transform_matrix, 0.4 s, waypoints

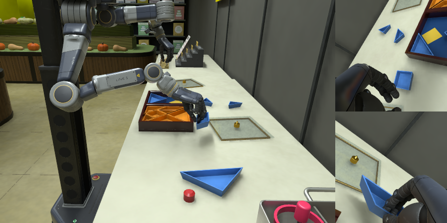R 517 -292 92, 26 -3 -97, 96 -10 26, 0, tips 15 41 124, 23 52 125, 7 53 125, -10 43 56, -22 42 51. L 374 395 197, -7 5 -100, -82 57 9, 14, tips 15 -33 124, 23 -61 125, 7 -62 126, -10 -40 66, -22 -39 59. Base. Camera 426 -1132 445, -2 93 -36, 100 3 1
right matrix: 0.103 0.961 0.257 0.517 0.995 -0.098 -0.034 -0.292 -0.007 0.260 -0.966 0.092; gripper: 0.000; thumb: 0.015 0.041 0.124; index: 0.023 0.052 0.125; middle: 0.007 0.053 0.125; ring: -0.010 0.043 0.056; little: -0.022 0.042 0.051
left matrix: -0.574 -0.816 -0.068 0.374 -0.819 0.572 0.051 0.395 -0.002 0.085 -0.996 0.197; gripper: 0.014; thumb: 0.015 -0.033 0.124; index: 0.023 -0.061 0.125; middle: 0.007 -0.062 0.126; ring: -0.010 -0.040 0.066; little: -0.022 -0.039 0.059
base: 0.000 0.000 0.000

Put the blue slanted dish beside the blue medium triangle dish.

right matrix: -0.370 0.898 0.240 0.514 0.929 0.357 0.097 -0.164 0.002 0.259 -0.966 0.092; thumb: 0.021 0.079 0.100; index: 0.018 0.031 0.114; middle: 0.004 0.033 0.112
left matrix: -0.574 -0.816 -0.069 0.374 -0.819 0.572 0.050 0.395 -0.001 0.085 -0.996 0.197; little: -0.021 -0.039 0.059
